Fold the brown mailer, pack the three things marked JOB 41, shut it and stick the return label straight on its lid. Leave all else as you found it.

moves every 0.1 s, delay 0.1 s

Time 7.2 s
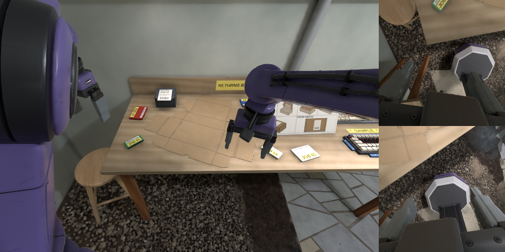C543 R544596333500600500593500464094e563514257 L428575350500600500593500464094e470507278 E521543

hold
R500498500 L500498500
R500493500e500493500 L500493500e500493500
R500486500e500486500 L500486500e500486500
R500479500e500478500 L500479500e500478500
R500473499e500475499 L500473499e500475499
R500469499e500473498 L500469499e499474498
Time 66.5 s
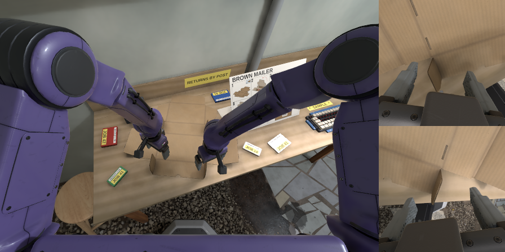C555 R522660321499600499587501548094e562533303 L470658334500600500578500437093e457528298 E500555

R497496500500451500500 L539511526500550500500
R497496500500450500500 L540514527500550500500
R497496500500450500500e520513504 L540516528500549500500
R498496501501454500500e518512503 L537515526501545500500
R499497501500470500500 L525510517501530499500
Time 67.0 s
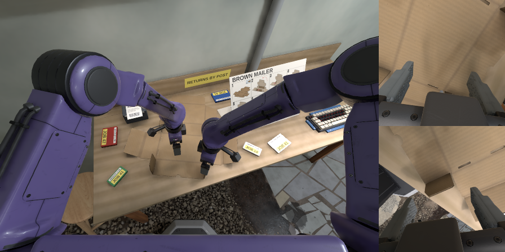C555 R520658321499600500528501596094e572538305 L488664346500600499510499401094e459540304 E500555

R499498500500486500500
R499500499 L502501501
hold
hold
R501516499 L501516500500500500500
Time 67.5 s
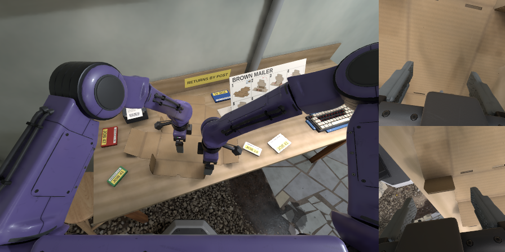C555 R520657321500600500509500600094e575540306 L493666349500600500491500400094e460546307 E500555

R501533498501500499500 L501532500e501527508
R500545498 L501539499e501533509
R500545500 L499533500e501527506
R500539500 L499524500e503520503
R501530499 L500518500e502516502
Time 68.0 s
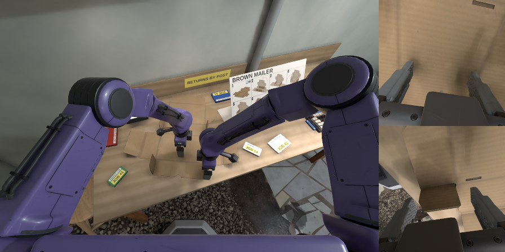C555 R521673321501600500509500600094e569548309 L493679349500600500491500400094e461556309 E500555

R501511501 L501513500
R500494504 L500511500
R500482508 L500512500
R500479510e513489496
R501478513e515488495
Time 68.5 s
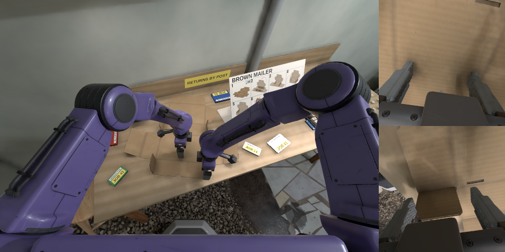C555 R521674323500600501509499600094e568552312 L493681351500600500491500400094e461561311 E500555

R502478517
R502478521
R502479525
R502483530
R503488533500501500500
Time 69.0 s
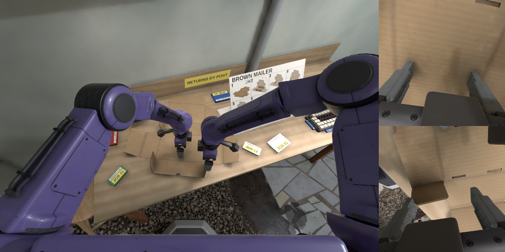C555 R521663330500600500509500600094e574547310 L493681351500600500491500400094e460560311 E500555

R504493536
R504498537
R504502537e501513504
R503507536
R504510533
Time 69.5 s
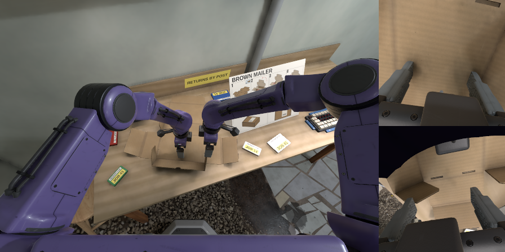C555 R522660343500600498509502600094e576550311 L493681351500600500491500400094e460560311 E500555

R503512527
R502505515
R501495507
R501486513
R502482526
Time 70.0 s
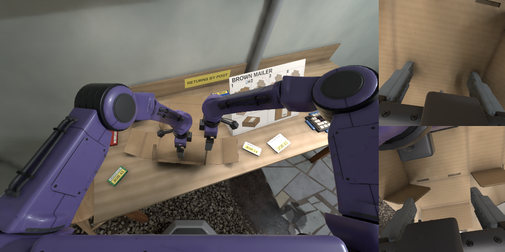C555 R523660350500600499509501600094e576554312 L493681351500600500491500400094e460560311 E500555

R503489540
R504499547e491522506
R505507551e486530507
R505509548e484533506
R503507534e486523504
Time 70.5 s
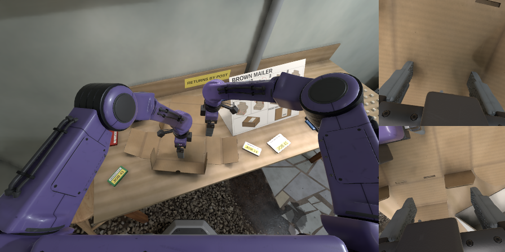C555 R525657368500600500509500600094e573559313 L493681350500600500491500400094e460560311 E500555

R501505517
hold
hold
hold
R500502503
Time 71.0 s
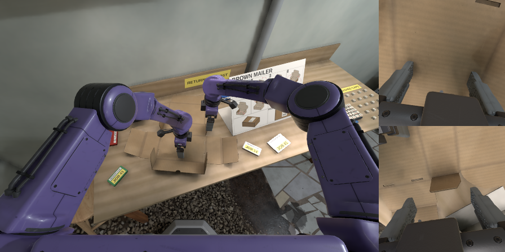C555 R525658374500600500509500600094e569565314 L493681351500600500491500400094e460560311 E500555

hold
R500510503
R499526504
R499540504
R499546504
R500543503
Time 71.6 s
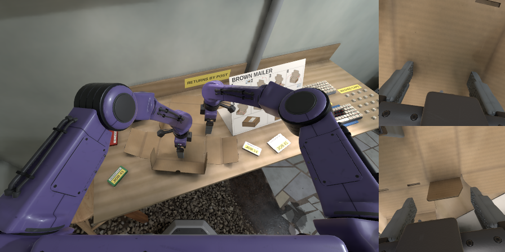C555 R525669374500600500509500600094e565573314 L493681350500600500491500400094e460560311 E500555

R500538502
R500524501
R500505499
R500488497
R500480494
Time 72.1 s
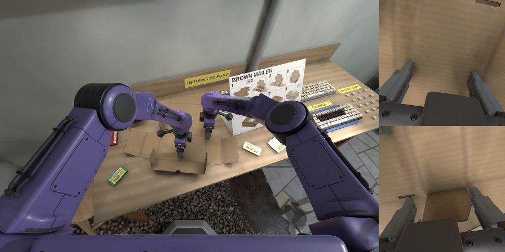C555 R525676373500600500509500600094e564577314 L493681351500600500491500400094e460560311 E500555

R499478492e516475500
R498478488
R498480483
R497482479
R497485475498499500496
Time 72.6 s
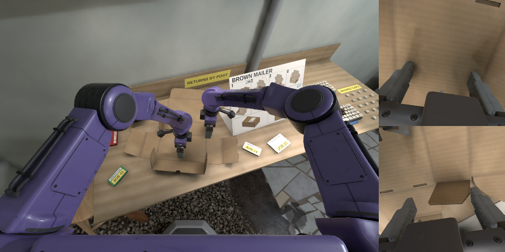C555 R525666369500600502510498600094e569568314 L493681350500600500491500400094e460560311 E500555

R496490473
R498495473497495500487
R501500474497488500500
R504505476496480500490e515498497
R505508479496474499500e517504497
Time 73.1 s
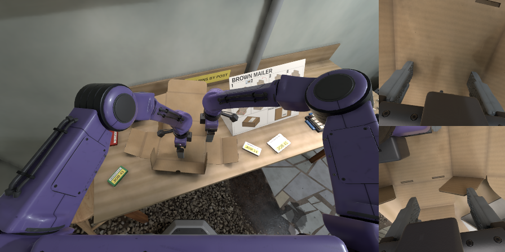C555 R524660358500600503501497600073e574556312 L493681351500600500491500400094e461560311 E500555

R504512482496472499493
R502514484497472499500
R499516486496478500500
R496518487494487500500
R496518491
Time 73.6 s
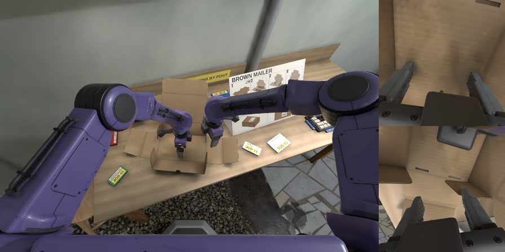C555 R524662350499600501463498593065e580557312 L493681351500600500491500400094e460561311 E500555

R498516495
hold
R502511503496500499500
hold
hold
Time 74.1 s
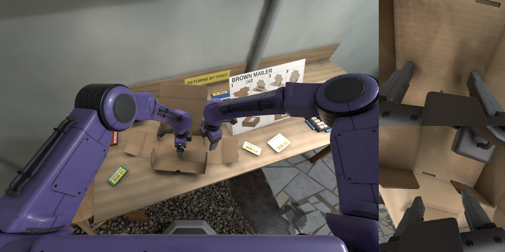C555 R523663348498600499461500592065e579558312 L493681351500600500491500400094e460561312 E500555

hold
L500497498
L499484497
L499481498e488482501
Le477494505
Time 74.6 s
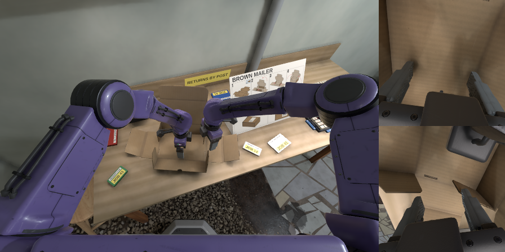C555 R523664347499600498461501592066e580558311 L492678349500600500491500400094e460558309 E500555

L500496499500501500500e469509509
Le467516509
Le466520508
Le465523506
Le466526504
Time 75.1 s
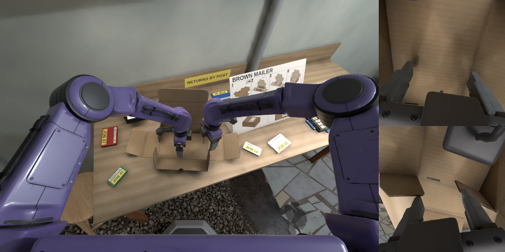C555 R523664347499600497461502592066e579559311 L492675348500600500490500400094e448559312 E500555

Le468531503
Re498503501 Le469534500
L499497498500499500460e471529498
L498479486501495499460e469502497
L499463471503489497460e468475495
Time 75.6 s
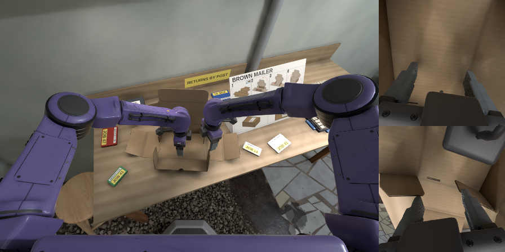C555 R523664347499600497461502592066e579559311 L492675348500600500491500400064e433573313 E500555

L505464457507476492460e472462494
L512478449510464488460e480470494
L516492447510457486500e491479496
L518496451510456485500e498493499
L518500453510456485500e494522500
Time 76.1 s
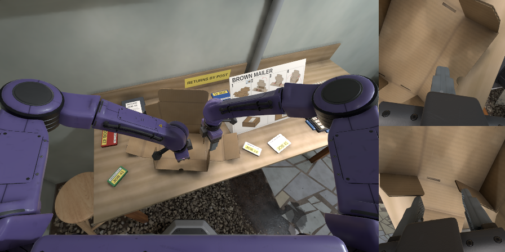C555 R524665348499600497461502592066e579559311 L496663329511598516536511408000e422562311 E500555

Re500503500 L519503454512454485500e500541502
L520508457513452484500e516551504
L522510461513451483500e535546505
L522519474511457485500e542545502
L521526490509465488500e539542498
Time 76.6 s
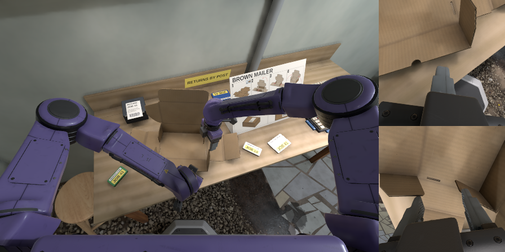C555 R524665347499600497461503592066e579559311 L505666309512589543590508457000e427576312 E500555

L517532507507474491500e530538494
L514533516505481494500e522531493
L509519519503489496500e510516496
L506501519501495498500
L503486518
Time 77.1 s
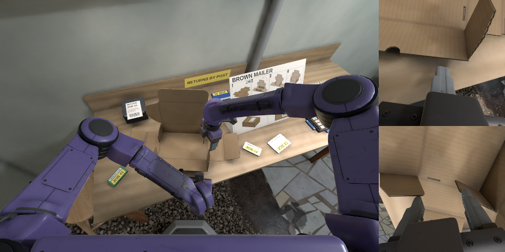C555 R523665347499600497461503592066e579559311 L512677312505584555599500490000e440592310 E500555

L502481517
L501481517
L501482517
R501504501497500499500 L502484519
R501503501493500500500 L502487520
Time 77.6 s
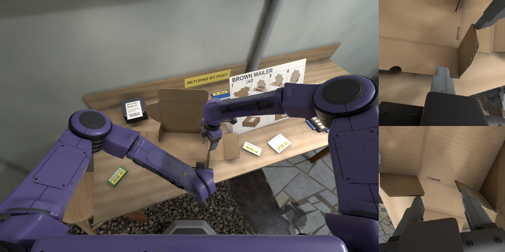C555 R523665348499600496461503592066e579559311 L512668320506584554600500490000e437585312 E500555

R501502502489500500500 L502491520e495494501
R501502502488501501500 L502494518e496498500
R498502501491511499500 L501497513
R494502498495524497500
R492503498501531495500
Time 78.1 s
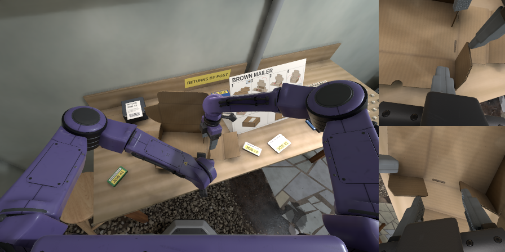C555 R523664347498599484467514593066e578563311 L513665326505584554600500490000e436583312 E500555

R493505498507530495495e488488501
R495506499511520496500
R497505499512510498500
R499506498509503499500
hold
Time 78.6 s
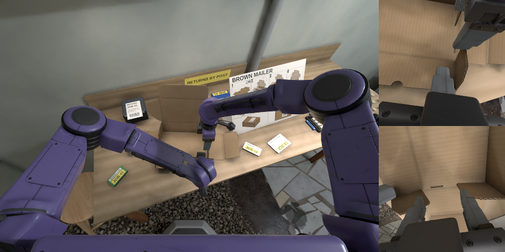C555 R520664347500600497500503600060e573556312 L513665327506584554600500490000e436583312 E500555

hold
hold
hold
hold
hold
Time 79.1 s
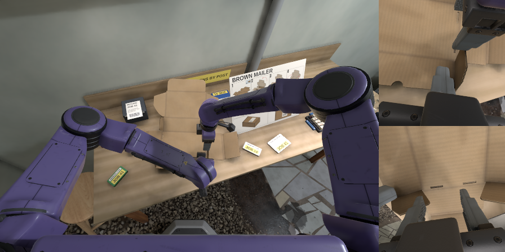C555 R520664347500600498500502600060e573555311 L513665327506584554600500490000e436583312 E500555

hold
R503495502 L492495497
R506482506502500500534 L485490496499502501540
R510473517 L479489503495516506540
R513471527501501500500 L479492513491532511540e463477497
R512480538500502500500e504506501 L479495521488544514520e462474496
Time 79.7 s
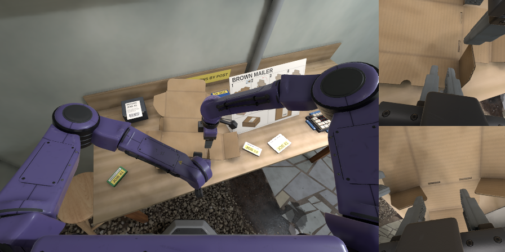C555 R522659348500600500500500600061e574551310 L509663325507585553599502485030e431579312 E500555

R508489546500503500500e496516504 L479498525487548515540e469476494
R504496550e487524507 L481502529486548516540e481482496
R503497549501502500500e482525508 L482506531486548516515e492492498
R502498533501502500500 L485512534486548516500e504503501
L487518536487548515500e517516504
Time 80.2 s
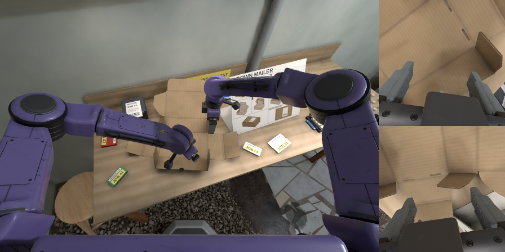C555 R526653368500600499503501600094e573558311 L500662337513596526563512423094e419570310 E500555

R500500503 L488524537487547514500e526525505
L489528535488542513500e534529504
L492533524492530509500e529531501
L496535512497516505500
L498531503500506502500
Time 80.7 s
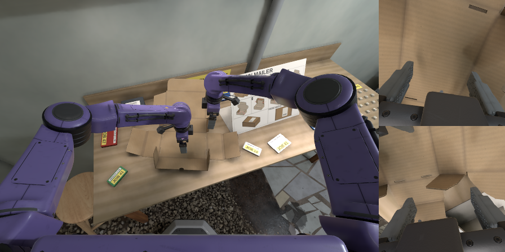C555 R526653372500600500505500600094e571560312 L494673352502600500500500400094e430581312 E500555

L499522500
L500511500
R499500499 L500505499
R498501496500501500500 L497506496500501500500
R495501491499503500500 L494505492500503500500
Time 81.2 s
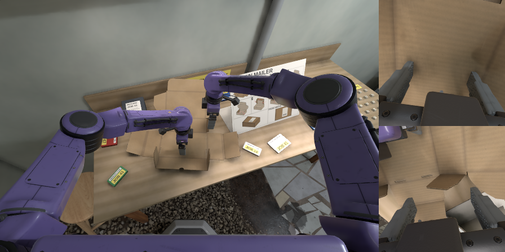C555 R526653373500600500505500600094e571560313 L494681354500600500495500400094e434586312 E500555

R494500487500504500500 L490505487500504500500
R493500485500504500500 L488506485500504500500
R495500489 L490509489500503500500
L495511495
R500500500 L498512498
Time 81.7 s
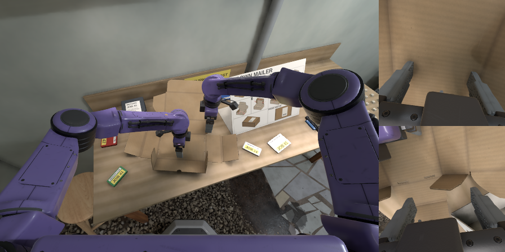C555 R523653367500600501509499600094e571556312 L491681350501600500491500400093e429584311 E500555

hold
hold
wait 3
R499502503
hold
R499502503
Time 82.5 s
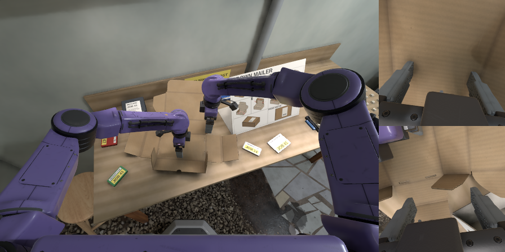C555 R523653367500600501509500600094e571556312 L491681351501600500491500400093e429584312 E500555

hold
hold
hold
R500513506499499500500
R500525511
R501535514499498500500
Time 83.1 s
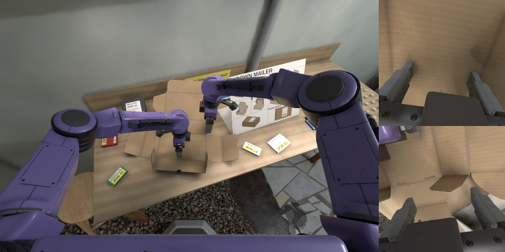C555 R523655368500600500509500600094e570557313 L491681351501600500491500400093e429584312 E500555

R501533512
R500521499
R498506485500499500496
R497494475e514479497
R498490472500498500493e514477497
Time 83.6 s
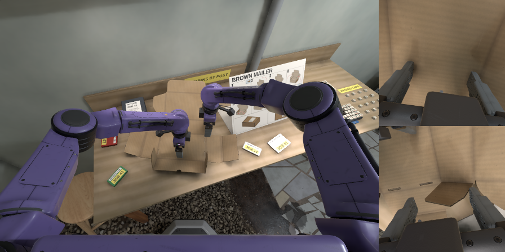C555 R523664368500600500507500600090e567565314 L491681351501600500491500400093e429584312 E500555

R501492473500492500500e516480496
R503496476499485500492e516487496
R506501480499477500500
R506504482499473500494
R506507485499472500500
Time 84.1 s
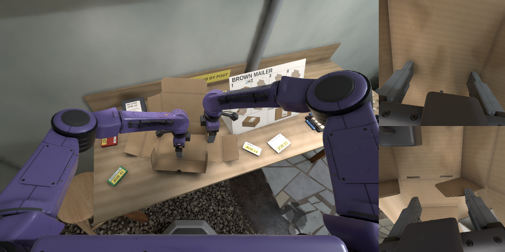C555 R524661356500600500487500599070e575557312 L491681351501600500491500400093e430584312 E500555

R504509487499475500500
R502512490497483500500
R500513492496492500500
R499511496
R499509499497500499500
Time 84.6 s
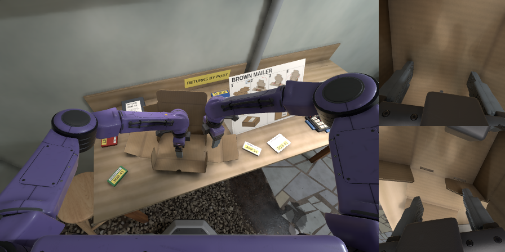C555 R525664351499600498459501591069e579558312 L491681351501600500491500400093e430585312 E500555

R500508502
hold
hold
L499496499500499500500e495498500
L501480497500498500460e491488501
L502460487502494499460e480472501
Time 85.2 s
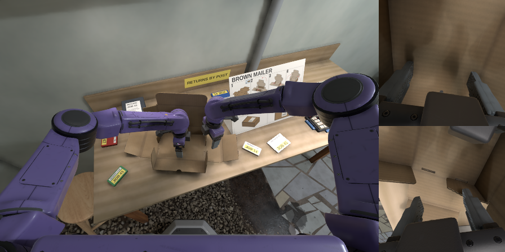C555 R525664350499600498459502591068e578558312 L491681351500600500491500400094e429585312 E500555

L504449473503490497460e473463499
L509460458506477493460e470463496
L514477450509464489460e476471495
L518492448511455486479e488483497
L519496449512454485500e496493499
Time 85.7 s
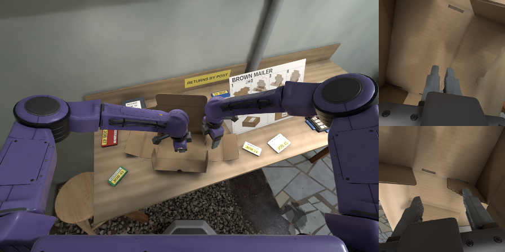C555 R525664350499600498459502591069e579558312 L494664337507599509517507402013e419571311 E500555

Re498505501 L520500452512454485500e507504502
L520503454512454484500e518517504
Re500507501 L522508458512453484500
L523512461512452484500
L522520474511457486500
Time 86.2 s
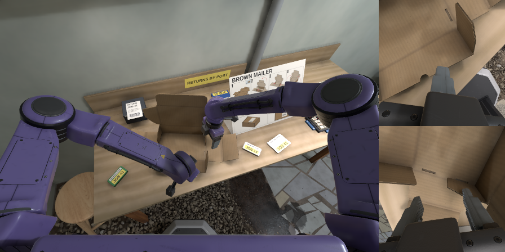C555 R525665350500600498459502591069e579559311 L503665315513592536579512440000e423575312 E500555

L520526491509465488500
L516532508507475491500
L513534517505482493500
L510520521503489496500e510517495
L506502523
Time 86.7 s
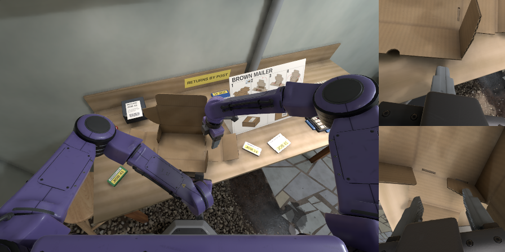C555 R525664350499600498458502591069e579559311 L511675311505584554599501488000e440590311 E500555

L503486521
L501480519
L501480518
L501481519
R501506500494501500500 L501484520
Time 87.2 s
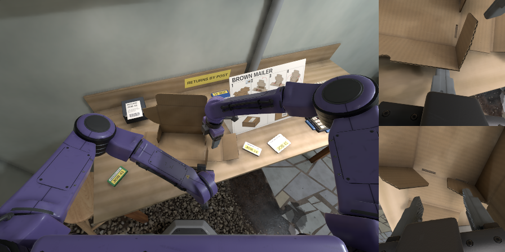C555 R525664351499600498459501591069e579559311 L513671319504584555600500493000e439588312 E500555

R501505501490501500500 L502487521e494492502
R501505500487501500500 L502490521e495495501
R501505501487501499500 L501494521
R498506499489511498500 L501496516
R494506498493524496500
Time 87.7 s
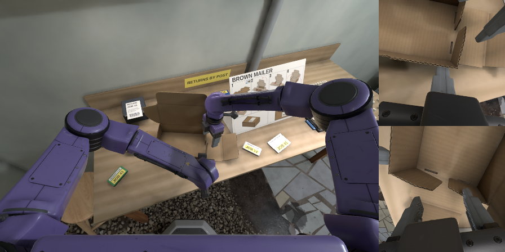C555 R525663351498599488459510591069e579562312 L514665327504584554600500493000e437584313 E500555

R492508497500531495500
R494510497506530494496
R497511497509521496500
R499510497510511498500
R501509496507504499500
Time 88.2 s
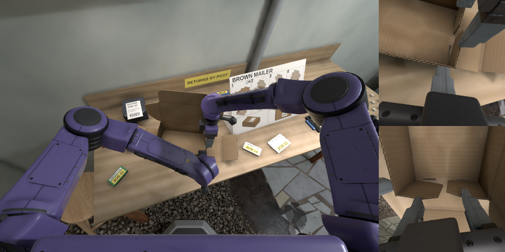C555 R522663351499600495496505600064e573556312 L514665329504584555600500493000e437583312 E500555

hold
R500510495
hold
hold
hold
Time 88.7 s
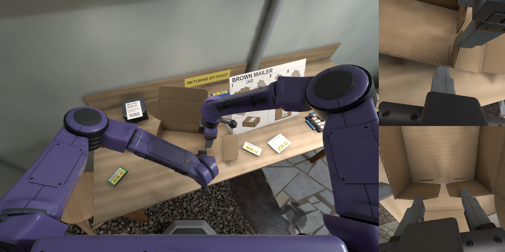C555 R522663350499600500498500600064e573554311 L514665328504584555600500493000e437584312 E500555

hold
R500511496500500499494 L479498485499500500500
R500512496 L458497473497500499500e461493497
L438497476494501498500e437486492
R500511497 L431498492491501496500e423482483
L427500505488502496500e417479472
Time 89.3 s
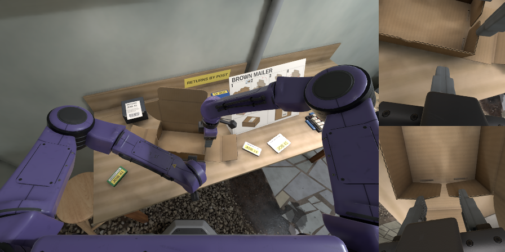C555 R522663350500600500498500600057e572554311 L502664322505585552600499492000e425581311 E500555

L426500509487502495500e416479460
L426500511487503495500
L427500511488502495500
L428500515488502496500
L430501520488502496500
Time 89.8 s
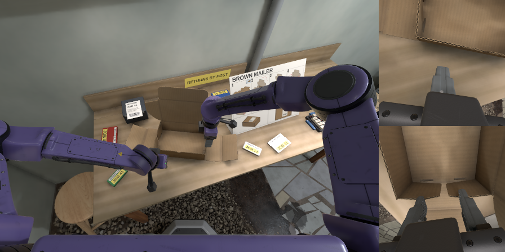C555 R522663350500600500497500600056e573554311 L466663325515593534599488489000e385569289 E500555

L433503529488503496500e472493461
L437504535488503495500
L440505541488503495500
L442506544488503496500
L445509545488503496500e508507515
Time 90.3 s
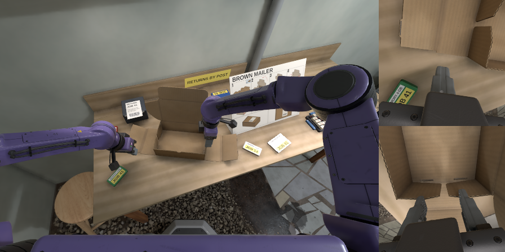C555 R522663350500600500497500600057e573554311 L439664337522596517597480489000e377567278 E500555

Re496504502 L450512544488503496500e515514523
L461521541489502496500e523522531
L473527536491502496500
L487522524
hold
